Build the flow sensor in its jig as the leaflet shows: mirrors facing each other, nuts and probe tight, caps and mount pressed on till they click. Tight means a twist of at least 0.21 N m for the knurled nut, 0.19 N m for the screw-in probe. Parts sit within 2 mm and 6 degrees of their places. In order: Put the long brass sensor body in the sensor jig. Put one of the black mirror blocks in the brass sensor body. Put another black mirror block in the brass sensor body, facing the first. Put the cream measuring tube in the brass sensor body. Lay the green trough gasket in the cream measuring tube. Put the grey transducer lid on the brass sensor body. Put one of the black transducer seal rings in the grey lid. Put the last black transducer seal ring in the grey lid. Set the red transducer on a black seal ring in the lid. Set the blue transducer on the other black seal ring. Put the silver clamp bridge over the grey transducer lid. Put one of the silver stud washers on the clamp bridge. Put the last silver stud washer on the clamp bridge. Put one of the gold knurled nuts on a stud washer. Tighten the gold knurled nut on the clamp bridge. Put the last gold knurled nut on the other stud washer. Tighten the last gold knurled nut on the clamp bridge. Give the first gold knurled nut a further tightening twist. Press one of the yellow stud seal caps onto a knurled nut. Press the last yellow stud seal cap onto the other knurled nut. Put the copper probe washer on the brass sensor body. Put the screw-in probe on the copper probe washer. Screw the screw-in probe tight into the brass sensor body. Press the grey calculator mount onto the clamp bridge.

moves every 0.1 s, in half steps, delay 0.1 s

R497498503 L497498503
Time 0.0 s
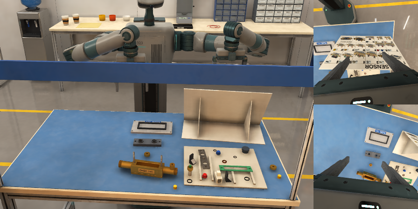C527 R471652587500600500600500501128e401619621 L588653610500600500600500501128e639622667

R491498508e492492504
R477498515e474484509
R454498530e441466524
R426496548e409448541
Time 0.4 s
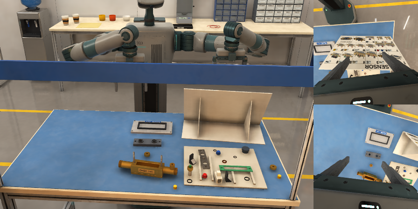C527 R468652589500600500600500501128e396616622 L588653610500600500600500501128e640622667

R403498563e385434560
R390498572e373428577
R385498576e377446582
R383498577e384476580
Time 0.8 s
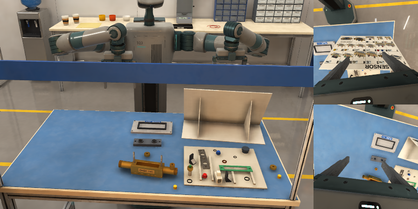C527 R451652600500600499600500501128e375605634 L588653611500600500600500501128e640622667

R383498577e389500579
R382500579
R381500577
R381500577
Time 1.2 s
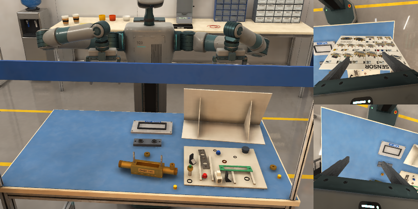C527 R431652613500600499600500501128e356606649 L588653610500600500600500501128e640622667

R382498576
R383498577e413524604
R383498577e419524609
R383498577e425526615
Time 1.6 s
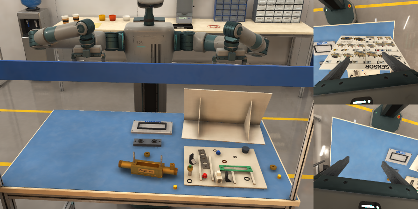C527 R411652625500600499600500501128e340610667 L588653610500600500600500501128e639622667

R385498576
R389498574
R400498567
R416498557
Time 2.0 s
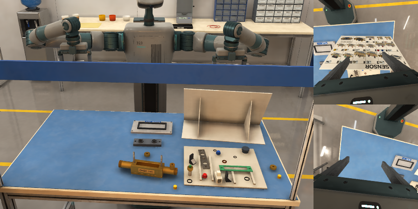C527 R392652637501600500600499501128e329615687 L588653611500600500600500501128e639622667

R434500544
R455500532
R469500521
R483498514
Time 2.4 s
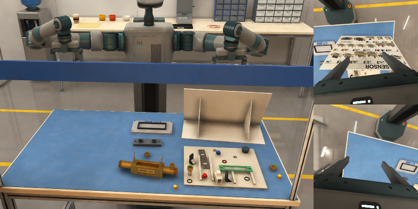C527 R382652644500600500600500501128e326619697 L588653610500600500600500501128e639622667

R491498508
hold
hold
hold
hold
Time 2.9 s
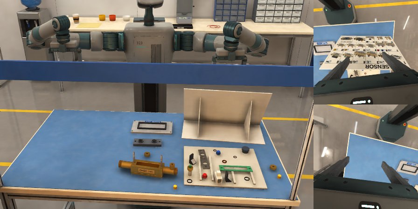C527 R381652644500600500600500501128e325619698 L588653610500600500600500501128e639622667

hold
R502496504
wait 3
L502496501
R500490503e500488500 L500488503e498490496
R500476503e500474500 L500476503e500476497
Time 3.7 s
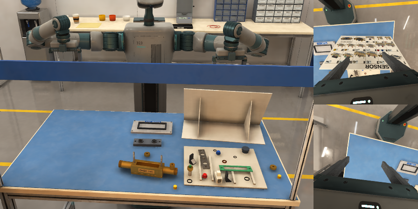C527 R381652645500600500600500501128e325619698 L588653610500600500600500501128e639622667

R500458503e500456500 L500458503e498460499
R500442503e501450496 L500444503e497450495
R500436503e502446494 L500436503e497446495
R502438501e501446493 L500440503e497446495
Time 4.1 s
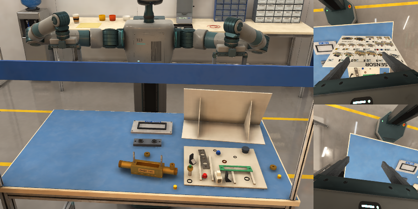C527 R381644645500600500600500501128e326611698 L588645610500600500600500501128e639614667

R500442503e501446496 L502442501e498446496
R500442503e500444497 L500442503e498446496
R500444503e501444498 L500442503e498444496
R500448503e501450498 L500448503e500448497
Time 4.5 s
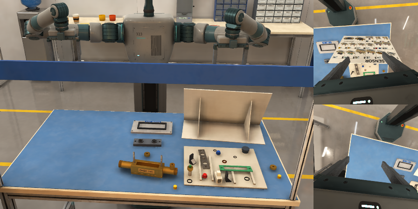C527 R381634644500600500600500501128e326601698 L588635610500600500600500501128e639605667

R500454503e500454497 L500454503e497454497
R500452503e500454497 L500454503e498454496
R502456501e500450500 L500456503e500454497
R502466501e499458502 L500466503e500460500
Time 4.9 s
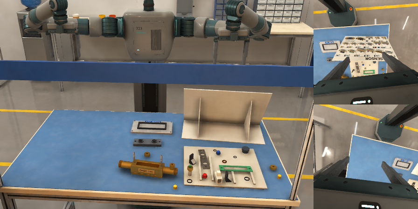C527 R381626645500600500600500501128e326593698 L588627610500600500600500501128e639596667

R502480504 L500480503
hold
R500496503
hold
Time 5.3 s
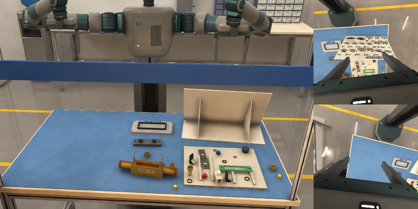C527 R381623645500600500600500501128e325590699 L588624611500600500600500501128e639593667

hold
hold
hold
B501503496
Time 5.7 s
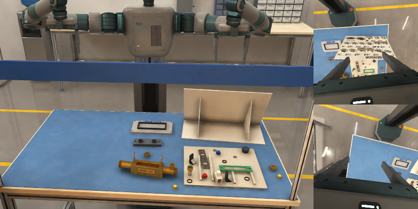C527 R381623645500600500600500501128e325590699 L588624610500600500600500501128e639593667

B503512488
B507522477
B510532466
L511504499 B513541457
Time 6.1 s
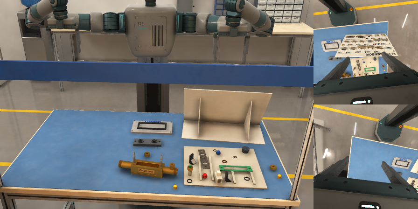C527 R383623650500600500600500494128e332590706 L587623602500600500600500495128e643593655

B516549450
B519554443
B521559437
B522561434
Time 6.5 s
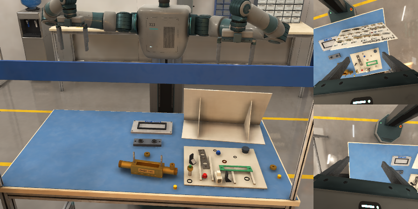C527 R393623660500600500597500477128e351590725 L586624578500600500597500478128e649593621

B522562433
B521561434
B520559437
B519555442
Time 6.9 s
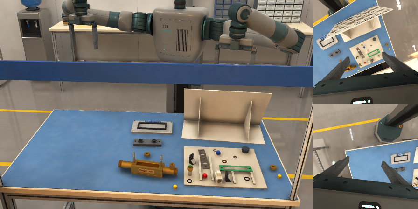C527 R405623671500600500591500458128e377590743 L578624552500600500591500459128e648593582

B517549448
B514541456
B510532465
B507523475
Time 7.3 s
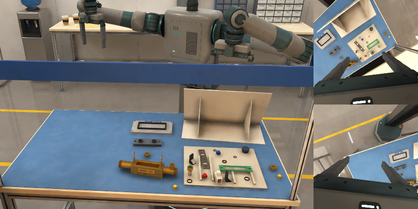C527 R415623676500600500584500446128e397590752 L570624534500600501585500447128e643593555

B504513486
hold
hold
hold
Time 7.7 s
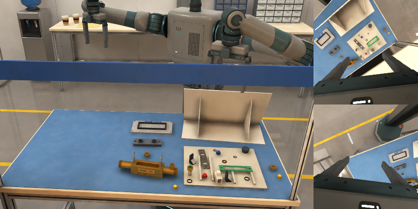C527 R416623677500600500583500444128e401590754 L567624532500600500583500444128e642593550

hold
hold
hold
hold
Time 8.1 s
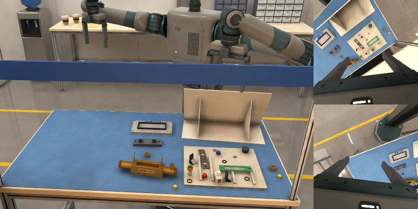C527 R416623677500600500583500444128e400590753 L567624532500600500583500445128e642593550

hold
hold
L492508501500494500460e494496498
L480520499500484500460e491484498
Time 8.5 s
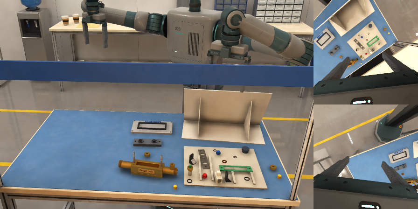C527 R416623677500600500583500444128e400590753 L567624532500600500584500445123e642593550

L459542497500468500460e481476495
L439560496500454500470e471472491
L421578494500444500500e452486483
L413586492499438502500
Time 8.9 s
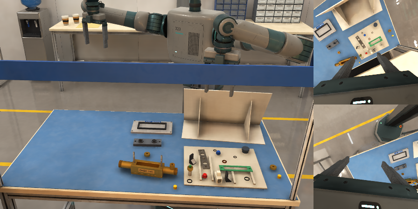C527 R416623677500600500583500444128e400590753 L558634531501600501594500466070e637589549

L408590491499434502500
L408592491499432502500
L407592493499432502500
L407592493499434502500
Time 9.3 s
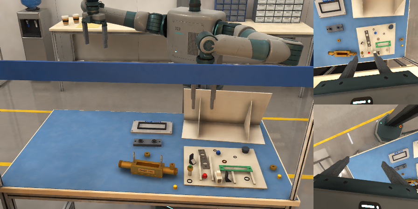C527 R416623677500600500583500444128e400590753 L542649529501600501600499505062e624594544

L407592493499434502500
L408592491499434502500
L407592490499432502500
L407592490497432503500e409542494
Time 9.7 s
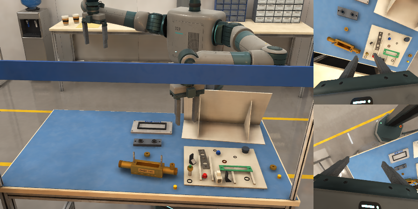C527 R416623677500600500583500444128e401590753 L526665528501600501590499543062e609601542

L407592490497432503500e405556499
L408592491499432502500
L409594494499434502500
L408594491499434502500
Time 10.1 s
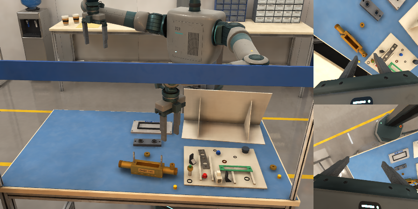C527 R416623677500600500583500444128e401590753 L509681526501600501566499575062e593610542

L413594492499436502500
L417592493499440502500
L430584493496448502500
L444574495496458502500
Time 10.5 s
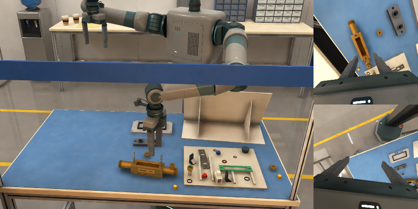C527 R416623677500600500583500444128e401590753 L495697525501600501535499593062e577619545

L464558496497472503500
L478546498499482502500
L490530499
L497518500
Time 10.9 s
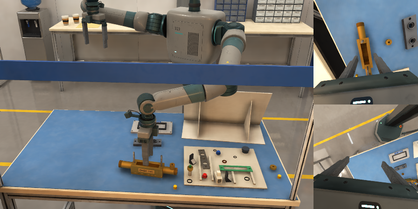C527 R416623677500600500583500444128e401590753 L490706524501600500522500597062e570624548

L500508500
hold
hold
hold
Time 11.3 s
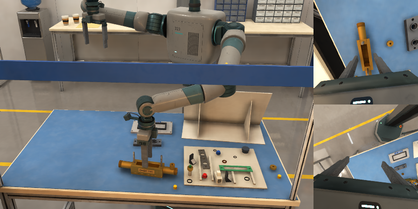C527 R416623677500600500583500444128e401590753 L489708524500600500522500598062e570625548

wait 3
L506496502
hold
hold
L504496501
hold
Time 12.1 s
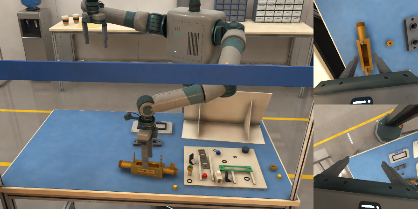C527 R416623677500600500583500444128e401590753 L490707524500600500522500598062e570625548

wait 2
L504510498
L503524497499498502500
L504542498
L503550500
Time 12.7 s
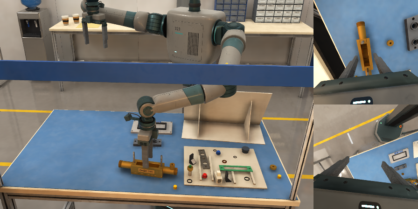C527 R416623677500600500583500444128e401590753 L490710524500600500522500598062e570626549

L503546503
L503532500
L503518500
hold
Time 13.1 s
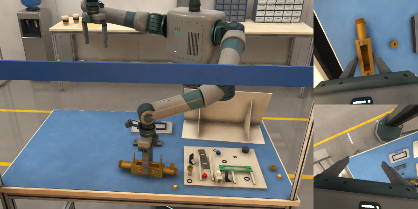C527 R416623677500600500583500444128e401590753 L490717523500600500521500598062e569630550

hold
hold
L502498501500500500478
hold
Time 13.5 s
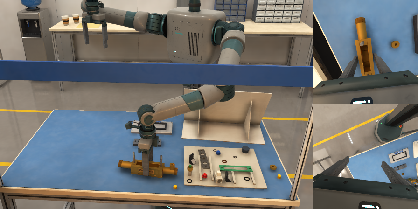C527 R416623677500600500583500444128e401590753 L490718523500600499521501598060e569630550

hold
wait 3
L503484500
L503470503
L504448508500506500500
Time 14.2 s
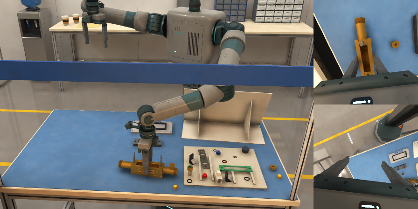C527 R416623677500600500583500444128e401590753 L490718524500600500521500598050e569630550

L503430518500516500500
L503430547500542503500
L506434578500570500500
L505454606500592500500
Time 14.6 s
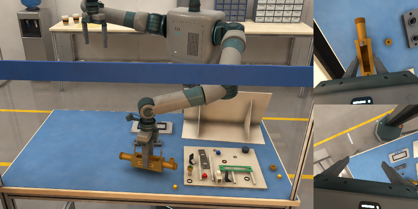C527 R416623677500600500583500444128e401590754 L490709530500600500542501591050e573625547

L508470619500604500500
L508484624500610500500
L507488626500612500500
L507490626501612498500
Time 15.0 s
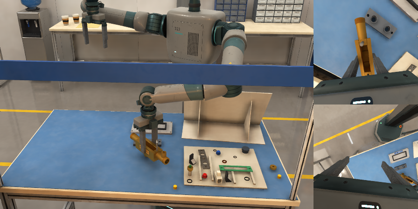C527 R416623677500600500583500444128e401590754 L491707550499600499588501547050e575624547

L509490627501612498500
L509492627501612498500
L507492629500612500500
L509492627500612500500
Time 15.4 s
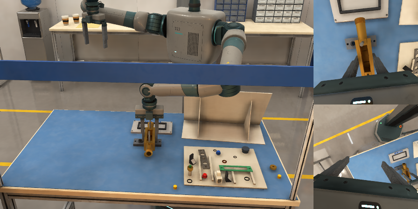C527 R416623677500600500583500444128e401590754 L492707572500600500598500481050e572623547

L509492627500612500500
L509492627501612498500e449492515
L507490626500612500500e439490520
L507490623502610501500e437490523
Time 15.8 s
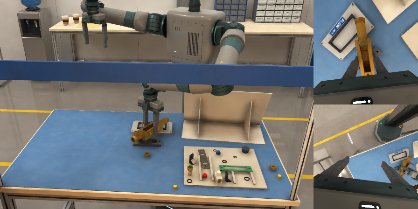C527 R416623677500600500583500444128e401590753 L492708593500600500565500424050e564623550

L508490616502604501500e433490527
L508492603501592498500e440494525
L509494586500576500500e445494525
L507496563500556500500e456494521
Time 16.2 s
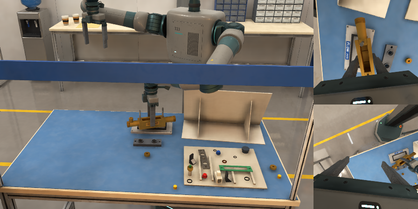C527 R416623677500600500583500444128e400590753 L493708611500600500512500401050e553622554

L507498545500540500500e469496516
L504498527502524501500e480498512
L503496515e492504506
Le499500502
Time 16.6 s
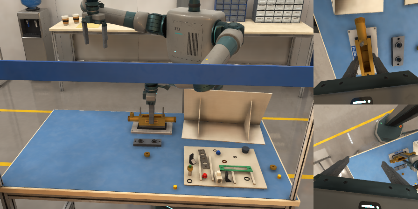C527 R416623677500600500583500444128e400590753 L493710617500600500493500400050e549623556

hold
hold
hold
hold
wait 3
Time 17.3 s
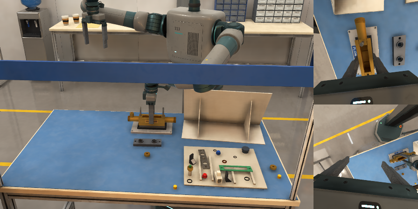C527 R416623677500600500583500444128e400590753 L493710617500600501493501400050e549623556

hold
L504496501499502502500
L506504499
L506508502
L504506501
L503504500
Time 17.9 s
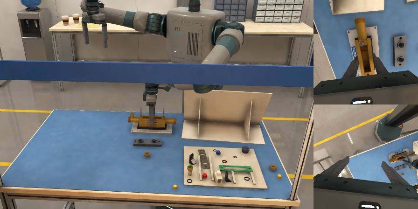C527 R416623677500600500583500444128e400590753 L494713617500600500493500400050e550625557

L503502500
L503500500
hold
hold
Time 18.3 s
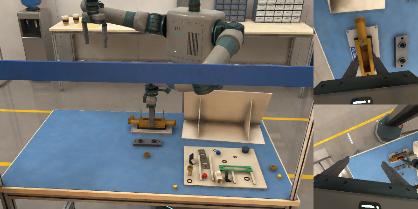C527 R416623677500600500583500444128e400590753 L493715617500600500493500400050e550626557

L504500501500500500514
L504500501500500500506
hold
hold
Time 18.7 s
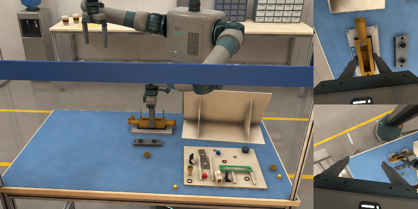C527 R416623678500600500583500444128e400590753 L494715617500600500493500400056e550626557

hold
hold
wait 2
R504494501 L502496501
R504482501e500486497 L502484501e494480501
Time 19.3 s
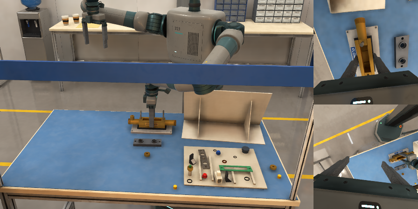C527 R416623677500600500583500444128e400590753 L494715617500600500493500400056e550626557

R503466500e498472496 L502468501e494464501
R503450500e498456496 L503450500e497450500
R504436501e498446493 L504436501e498442499
R504440501e498448496 L503440500e498444499
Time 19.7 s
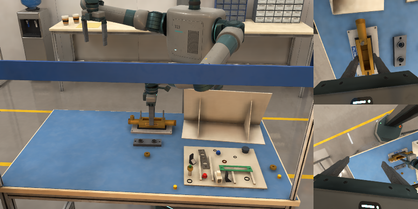C527 R416617677500600500583500444128e400584753 L494709617500600500493500400056e549619557

R504444501e498452496 L503446500e497448500
R504452501e500454497 L503452500e499454502
R503452500e498452499 L502452501e499454502
R504446501e500448497 L502446501e499450502
